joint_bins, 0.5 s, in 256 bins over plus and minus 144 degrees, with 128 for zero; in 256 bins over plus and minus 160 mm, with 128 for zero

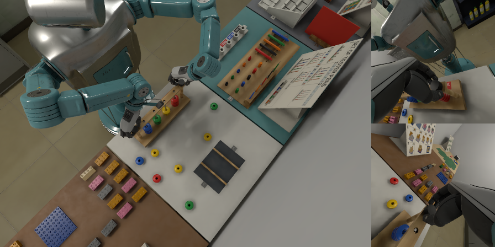R joints 142 14 -120 107 112 -99 159, 451 -146 999, 0 0 -100, 13 -99 0, 28, tips 15 24 125, 21 67 125, 3 66 125. L joints 114 33 -94 86 137 -98 -95, 449 139 999, 0 1 -100, 88 47 1, 27, tips 16 -25 124, 22 -67 126, 4 -67 125. Torso joints 219. Base. Camera 771 -205 1882, -20 23 -95, 75 67 1

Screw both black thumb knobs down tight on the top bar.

131 144 130 148 103 144 91 86 128 128 128 128 130 128 129 131 128 136 144 120 149 119 160 175 89 127 128 128 127 126 127 128 125 128 128 128 128 128
